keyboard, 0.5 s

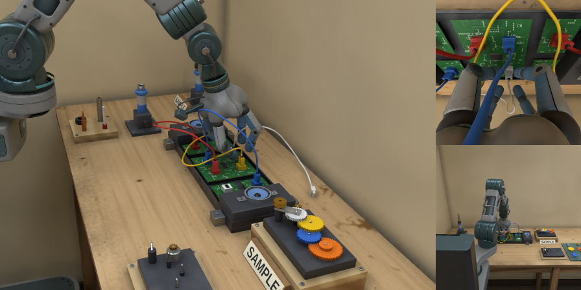R 58 520 1046, 31 94 13, 37 -24 90, 38, tips 0 -30 158, 29 0 157, 0 27 157, -27 0 157. Base. Camera 1359, 1 45 90, 100 -3 0

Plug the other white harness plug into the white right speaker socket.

> d3 r65 w1 k1 j2 thumb 0 2 0 index -1 0 0
